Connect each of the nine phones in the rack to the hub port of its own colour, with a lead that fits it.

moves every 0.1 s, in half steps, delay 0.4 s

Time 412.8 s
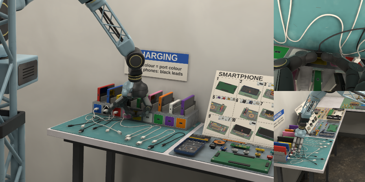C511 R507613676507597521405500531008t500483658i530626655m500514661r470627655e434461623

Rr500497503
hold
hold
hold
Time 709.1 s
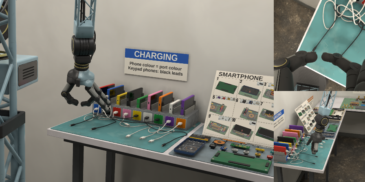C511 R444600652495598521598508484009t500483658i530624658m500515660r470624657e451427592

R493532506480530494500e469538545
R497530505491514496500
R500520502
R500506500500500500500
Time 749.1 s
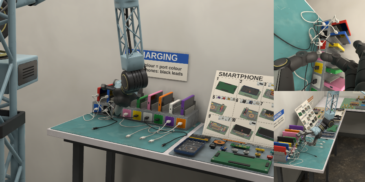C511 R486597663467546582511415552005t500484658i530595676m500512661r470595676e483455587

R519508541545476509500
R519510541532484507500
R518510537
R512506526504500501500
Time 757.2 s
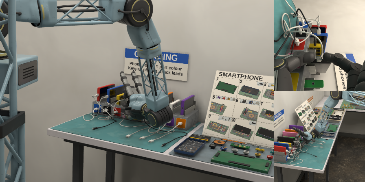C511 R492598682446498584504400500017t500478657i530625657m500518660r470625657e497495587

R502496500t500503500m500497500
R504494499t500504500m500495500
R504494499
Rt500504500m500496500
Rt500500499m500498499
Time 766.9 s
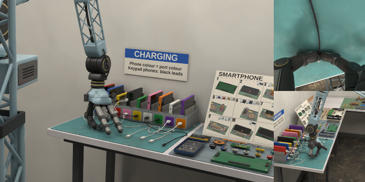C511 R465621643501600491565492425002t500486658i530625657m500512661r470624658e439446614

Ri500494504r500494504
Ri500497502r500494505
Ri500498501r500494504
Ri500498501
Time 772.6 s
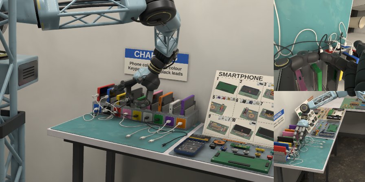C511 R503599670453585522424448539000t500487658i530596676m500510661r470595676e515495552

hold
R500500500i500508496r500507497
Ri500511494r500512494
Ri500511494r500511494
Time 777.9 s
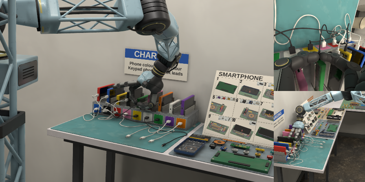C511 R506601678453586521423449538000t500487658i530625657m500510661r470625656e513499560

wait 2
R504500507t500506496i500501499m500490494r500501499
R503500505t500500501i500501500m500499500r500501500
R503500504t500499500m500501500r500499500
Ri500499501r500500501
R500500502t500498500m500501500r500500501
Rt500498500m500501500r500501500
R502496498t500495500i500501499m500505500
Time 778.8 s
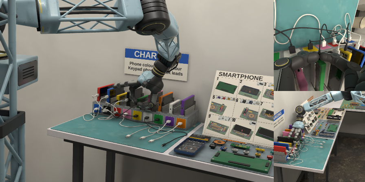C511 R507601678454586522423449538001t500487658i530626656m500511661r470625657e513498560

R505488493t500494500
R509476486m500503500e506492482
R513468483
R515466483t500501500
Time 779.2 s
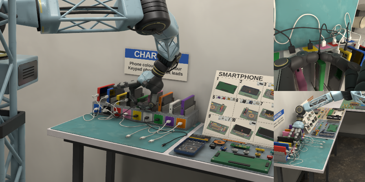C511 R506601678454586522423449539005t500485658i530623658m500513661r470625657e513498560

R513468485m500500499
R506482491t500502500
Rr500499500
hold
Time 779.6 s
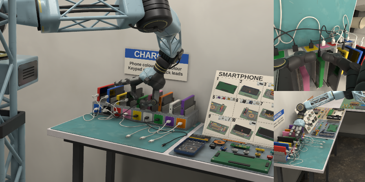C511 R509595675454586522423449538012t500480658i530623658m500516661r470625656e514495556

R500500500
R500498498t500498500m500502500r500501500
R499492488
R497486476498502500500
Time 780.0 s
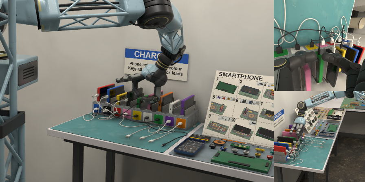C511 R510593674453586521423449538010t500482658i530623658m500516660r470624657e514493555

R494478460492510502500
R490476451484518501500
R486474444476530503500
R484476442468540503500
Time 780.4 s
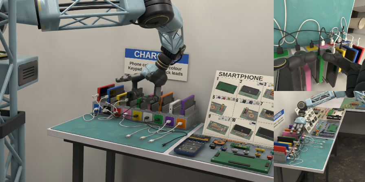C511 R510591671454586521423449539014t500481658i530623658m500517660r470625656e515491552

R483480440464546502500e485426487
R482484444462550502500
R485488446462552502500
R485488450461552500500
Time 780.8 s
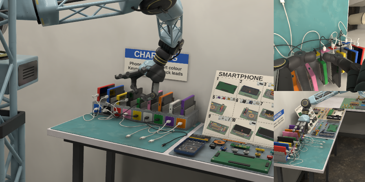C511 R507586659456588517435456563014t500480658i530623658m500517660r470624657e514477546

R484492452461552498500
R486496454462554496500
R489498457464556493500e464444524
R489500459463556491500e463450528
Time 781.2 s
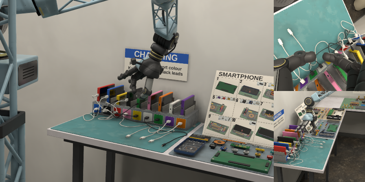C511 R504584647460592508467478592014t500480658i530623658m500517660r470624657e509461546

R488504464463556489500
R491508465463558489500
R491510467465560487500
R494512471466558485500
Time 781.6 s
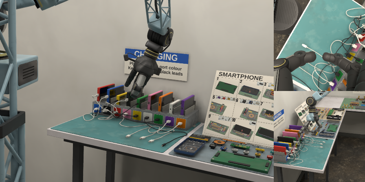C511 R502583639465594499503502600014t500480658i530623658m500517660r470624657e503451549

R493514475468558482500e461480547
R493518477468560482500
R497522476467560480500
R500524482469558478500
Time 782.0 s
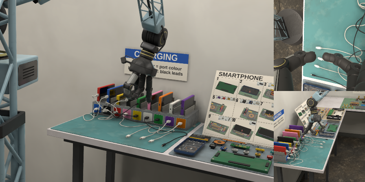C511 R500585631470595489547525585014t500480658i530623658m500517660r470624657e494442558

R499526486470558476500
R499528488472558473500
R500534490473558471500e462516563
R503538493473556471500
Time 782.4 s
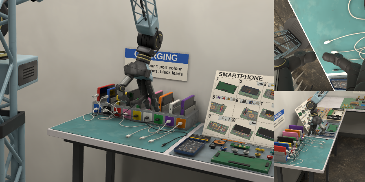C511 R499589625475594478582532548014t500480658i530623658m500517660r470624657e486439568

R504542497475556470500
R504544499477554470500
R504542501480546472500
R502540502482538475500
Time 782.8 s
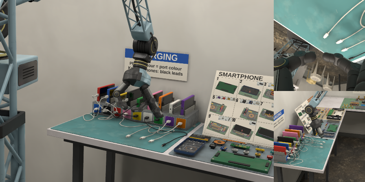C511 R500597622482593466598517495014t500480658i530623658m500517660r470624657e475442585

R503536504490524484500
R500530502496510493500
R500518500
R500506500
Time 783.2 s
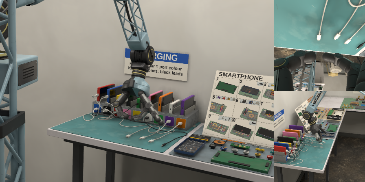C511 R501606622487590458591494459014t500480658i530623658m500517660r470624657e468451599

hold
hold
R500506500
R498514500500498500500
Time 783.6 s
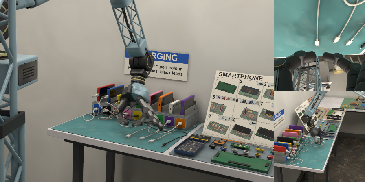C511 R501610623488589457589490455014t500480658i530623658m500517660r470624657e467454601

R498526500e509518504
R498532500500498500500
R500534500
R500530502
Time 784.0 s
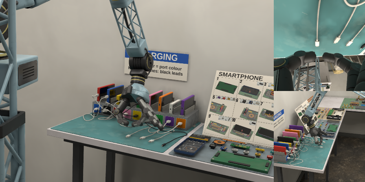C511 R501612623488589457589490456014t500480658i530623658m500517660r470624657e468455602

R498524500
R500518500
hold
hold
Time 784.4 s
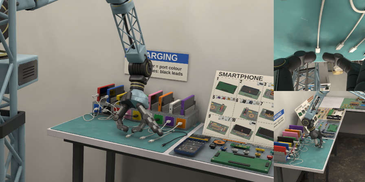C511 R501619623488589456590491457014t500480658i530623658m500517660r470624657e469461604

hold
R500502498t500502501m500498500
R499504496t500505501m500495500
hold
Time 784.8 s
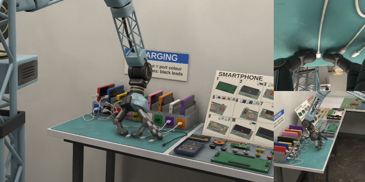C511 R501621623488589457590491457014t500480657i530623658m500517660r470624657e470462604

Rt500504501m500495500
Rt500503501m500495500
Rt500499500i500501499m500498499
Rt500502498i500499501m500494496r500498502
Rt500504496i500495505m500490493r500493506
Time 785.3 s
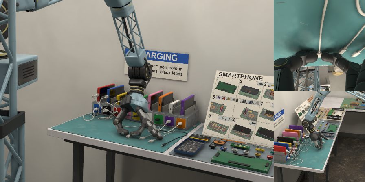C511 R501621623488589457590491457006t500484658i530623658m500513660r470624657e470462604

Rt500505497i500491507m500490494r500490508
Rt500506497i500491507m500489494r500491507
Rr500492506
Ri500492506r500492505
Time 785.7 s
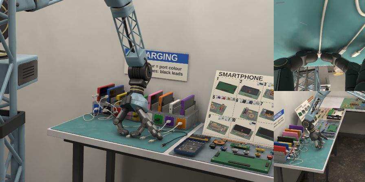C511 R501621622488589457590491457005t500484657i530621660m500513660r470622659e470462604

R498500500r500492505
R498494500496500503500i500492506r500492505
R500488500495500503500t500507497i500492506r500492505
R500484500495500503500i500492506r500493504
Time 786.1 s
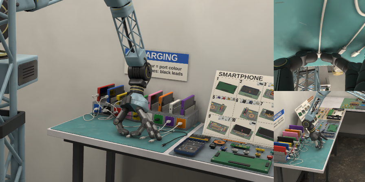C511 R501621622489589457590490457005t500484657i530618662m500512660r470611668e469462604

R500480500495500505500i500492505r500496502
R500478500493500506500t500505497m500492496r500498501
R502480500495500503500t500503498m500495498r500498500
R500484500494500501500i500497502r500499500
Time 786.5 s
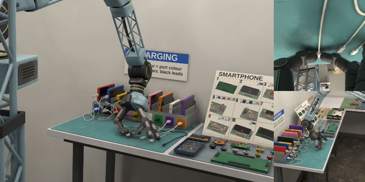C511 R501619622488588454590490457005t500484658i530611668m500512660r470601674e469462605

R500490500i500497502
R500496500i500498501
R500498500i500500499r500501499
hold
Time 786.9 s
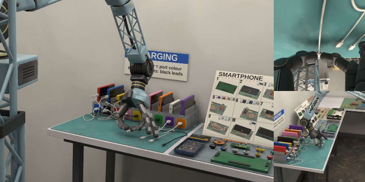C511 R501614622486586450590490458005t500484658i530605672m500512660r470598675e469461605

Ri500499500r500501499
Ri500497501
R500498500t500504498m500493497r500501500
R500486502t500506497i500497502m500490495
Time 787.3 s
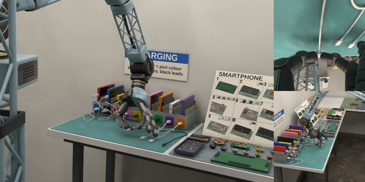C511 R501614622486585450590490458005t500484658i530603672m500512660r470599674e468461605

R501474506502498502500i500497502r500498501
R502464510510490500500t500507496i500496502m500490494r500496502e497458478
R502462512522482495500i500496502r500496502e491434467
R503466514535468493500m500489494e485414456
R501470516545456489500t500509495m500487492r500498501e483404446
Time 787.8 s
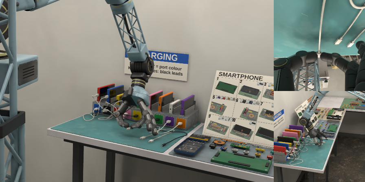C511 R501611623486586450590491458005t500484658i530599674m500512660r470600674e468459604

R503472516547450488500t500510494m500485491e482410443
R503474516546448486500t500511493i500499500m500483489e484422444
R504478518546444484500t500513493m500481488
R504480520544442485500t500514492m500479487
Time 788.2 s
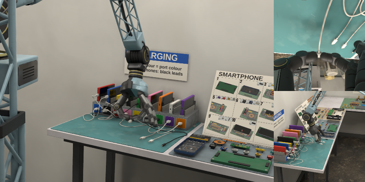C511 R502604626500595470597493478005t500484658i530596676m500512660r470596676e465443595

R506482519539442483500
R506484519539442482500m500479486r500499500
R507488521537440482500
R507490521535438482500
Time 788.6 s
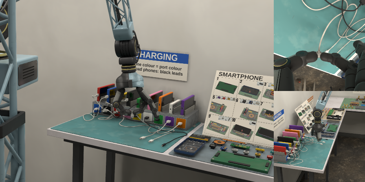C511 R503599631516599506597483516005t500484659i530595676m500512660r470595676e462429585

R510492520535440482500
R513494522535440482500e548526484
R513496524536438484500e563538477
R516498525538438486500e574550472
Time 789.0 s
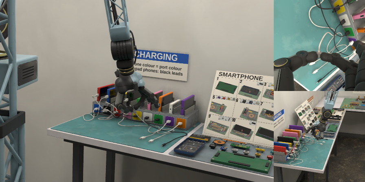C511 R504596637518590539579463549005t500484659i530595676m500512661r470594676e463426581

R516498527538438488500
R516500527541440489500
R516504529543442493500
R518508529546444496500
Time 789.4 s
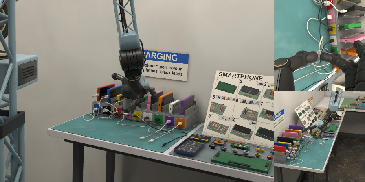C511 R507594643505575566545439565005t500484659i530595676m500512661r470594676e474433577

R518508529545448501500
R518510529546452503500
R516512529546460505500
R516514529544466507500
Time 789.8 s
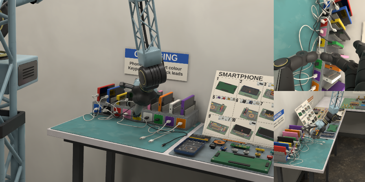C511 R509593649476552582513418556005t500484659i530595676m500512661r470594676e491449572

R516514529543470509500e538636504
R517514533539474510500e527638511
R518518539533480511500
R517516539522490508500
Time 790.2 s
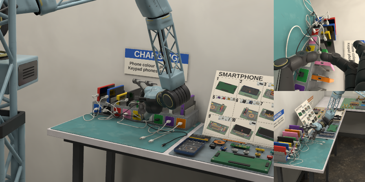C511 R512594656449524582501404529005t500484659i530595676m500512661r470594676e503475570

R513514534
R508506521
R504504507t500513492i500499501m500481488
Rt500510494i500498501m500485491r500498501
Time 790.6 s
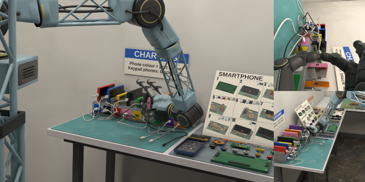C511 R515597663435502576505400507005t500484659i530595676m500512661r470594676e507500572

Rt500508495m500487493
Rt500507496m500489494r500499501
R503500504i500501500
R505500505r500501500
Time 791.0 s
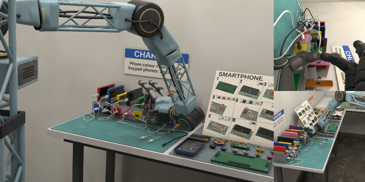C511 R516597666436501577505400506005t500484659i530594677m500512661r470594676e507503573

R506500507t500508495m500488493
R508500509t500510494m500486492
R510500510t500511494m500484491
R510500510t500512493m500482489
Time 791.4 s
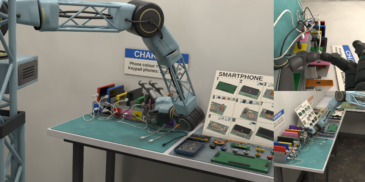C511 R517598666436501577505400506005t500484659i530594677m500512661r470594677e507503573

R510500508t500513492m500480488
R508498507t500514491m500478486
R505498505
Rt500515491
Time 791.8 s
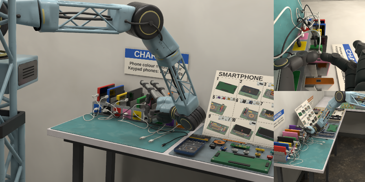C511 R518598668436501577506400506005t500484659i530594677m500512661r470594677e506505574

hold
hold
R504500501
R507500503
R507498503
